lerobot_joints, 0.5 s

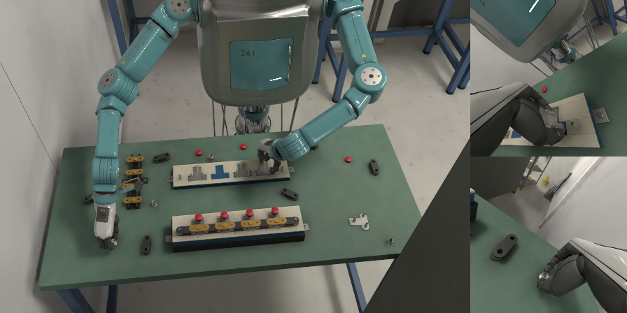R joints 47 46 -40 58 45 -48 20, 597 -482 18, 0 -1 -100, 97 -26 0, 7, tips 15 31 124, 15 63 125, 6 43 74. L joints 77 12 -97 74 114 -72 -99, 383 -7 38, 4 -7 -100, 87 49 0, 25, tips 15 -19 124, 15 -73 125, 6 -45 63. Torso joints 370. Base. Camera 1254 -188 1170, -63 6 -78, 10 100 -1
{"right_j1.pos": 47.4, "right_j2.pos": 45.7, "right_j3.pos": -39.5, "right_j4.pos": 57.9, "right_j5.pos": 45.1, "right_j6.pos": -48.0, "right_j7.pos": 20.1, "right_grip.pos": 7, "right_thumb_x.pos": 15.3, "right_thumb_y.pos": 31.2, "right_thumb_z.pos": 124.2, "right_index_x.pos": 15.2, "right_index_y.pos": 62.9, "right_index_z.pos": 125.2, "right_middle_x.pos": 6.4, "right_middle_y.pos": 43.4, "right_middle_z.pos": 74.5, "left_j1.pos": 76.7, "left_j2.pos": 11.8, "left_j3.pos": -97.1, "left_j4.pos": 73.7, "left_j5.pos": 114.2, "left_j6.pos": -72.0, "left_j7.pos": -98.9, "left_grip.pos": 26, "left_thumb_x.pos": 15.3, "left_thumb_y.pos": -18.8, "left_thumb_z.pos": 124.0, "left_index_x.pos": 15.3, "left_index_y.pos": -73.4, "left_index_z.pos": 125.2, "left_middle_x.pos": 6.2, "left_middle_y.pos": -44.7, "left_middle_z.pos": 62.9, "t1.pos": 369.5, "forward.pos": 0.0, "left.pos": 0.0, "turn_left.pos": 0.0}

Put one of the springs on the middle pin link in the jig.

{"right_j1.pos": 47.4, "right_j2.pos": 45.7, "right_j3.pos": -39.5, "right_j4.pos": 58.0, "right_j5.pos": 45.1, "right_j6.pos": -48.1, "right_j7.pos": 20.1, "right_grip.pos": 1, "right_thumb_x.pos": 15.3, "right_thumb_y.pos": 36.2, "right_thumb_z.pos": 123.4, "right_index_x.pos": 16.0, "right_index_y.pos": 57.6, "right_index_z.pos": 124.5, "right_middle_x.pos": 6.3, "right_middle_y.pos": 43.5, "right_middle_z.pos": 73.6, "left_j1.pos": 76.5, "left_j2.pos": 12.3, "left_j3.pos": -97.0, "left_j4.pos": 74.6, "left_j5.pos": 113.9, "left_j6.pos": -71.6, "left_j7.pos": -98.5, "left_grip.pos": 11, "left_thumb_x.pos": 16.3, "left_thumb_y.pos": -29.4, "left_thumb_z.pos": 122.3, "left_index_x.pos": 16.4, "left_index_y.pos": -62.7, "left_index_z.pos": 123.4, "left_middle_x.pos": 6.3, "left_middle_y.pos": -44.8, "left_middle_z.pos": 62.9, "t1.pos": 369.5, "forward.pos": 0.0, "left.pos": 0.0, "turn_left.pos": 0.0}
